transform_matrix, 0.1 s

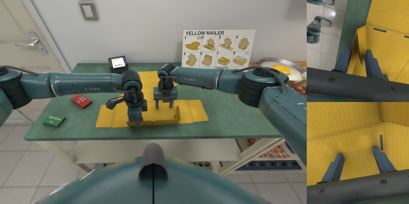R 537 -56 15, 0 0 -100, 8 -100 0, 60. L 415 68 63, 0 0 -100, 100 7 0, 30. Base. Head 0 48. Camera 104 0 524, 67 0 -74, 0 -100 0
right matrix: 0.997 0.076 0.000 0.537 0.076 -0.997 -0.001 -0.056 0.000 0.001 -1.000 0.015; gripper: 0.060
left matrix: -0.074 0.997 -0.002 0.415 0.997 0.074 -0.005 0.068 -0.005 -0.002 -1.000 0.063; gripper: 0.030
base: 0.000 0.000 0.000
head: 0.000 0.837

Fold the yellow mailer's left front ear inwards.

right matrix: 0.997 0.077 -0.001 0.538 0.077 -0.997 -0.004 -0.056 -0.001 0.004 -1.000 -0.001
left matrix: -0.073 0.997 -0.006 0.418 0.997 0.073 -0.005 0.068 -0.005 -0.006 -1.000 0.081
head: -0.001 0.835
